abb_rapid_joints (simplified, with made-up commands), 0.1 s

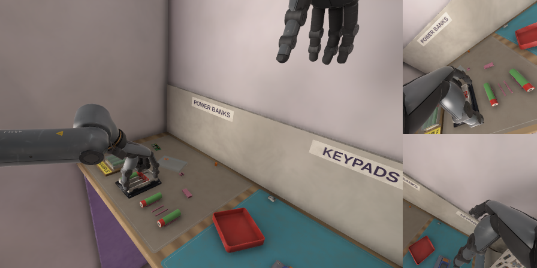R joints 93 41 -67 84 -114 82 -117, 606 34 441, 0 0 -100, 100 0 0, 96, tips 17 -13 122, 29 106 124, 6 107 125, -18 107 121. L joints -20 31 -13 113 3 -55 38, 444 341 67, -1 -1 -100, -97 -24 1, 52, tips 17 0 123, 28 -93 125, 6 -44 75, -13 -40 67. Torso joints 845. Camera 246 -155 457, 58 70 -42, 79 -61 7
T_ROB_R: MoveAbsJ [93.2,41.1,-67.4,83.7,-113.9,81.5,-117.2], v10, fine, tool0;
T_ROB_R: g_MoveTo 96.0;
T_ROB_R: Set_thumb [16.8,-12.7,121.9];
T_ROB_R: Set_index [29.1,105.9,123.5];
T_ROB_R: Set_middle [5.6,107.0,124.6];
T_ROB_R: Set_ring [-18.0,106.8,121.1];
T_ROB_L: MoveAbsJ [-19.8,30.7,-12.9,113.1,3.3,-55.0,38.1], v10, fine, tool0;
T_ROB_L: g_MoveTo 51.9;
T_ROB_L: Set_thumb [17.0,0.0,123.4];
T_ROB_L: Set_index [27.8,-93.2,125.2];
T_ROB_L: Set_middle [5.6,-43.6,74.8];
T_ROB_L: Set_ring [-13.1,-40.1,66.6];
Set_torso [844.9];

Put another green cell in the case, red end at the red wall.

T_ROB_R: MoveAbsJ [93.2,41.2,-67.4,83.8,-113.9,81.6,-117.2], v10, fine, tool0;
T_ROB_L: MoveAbsJ [-17.1,29.4,-15.9,112.1,0.7,-56.7,40.1], v200, fine, tool0;
T_ROB_L: g_MoveTo 52.3;
T_ROB_L: Set_thumb [17.1,0.0,123.4];
T_ROB_L: Set_index [27.5,-93.4,125.1];
T_ROB_L: Set_middle [5.6,-43.6,74.7];
T_ROB_L: Set_ring [-13.1,-40.1,66.5];
